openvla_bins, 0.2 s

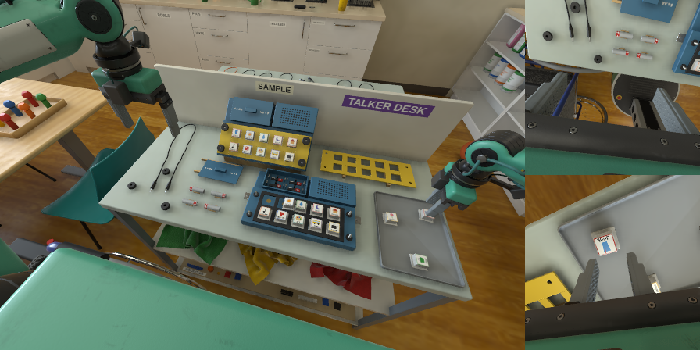R 471 87 593, -1 65 76, -45 67 -59, 36. L -250 -110 477, 0 65 76, 97 20 -17, 110. Base. Camera 569, 0 -65 -76

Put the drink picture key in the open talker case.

138 130 131 127 120 117 83 128 128 128 128 128 128 255 128 128 128
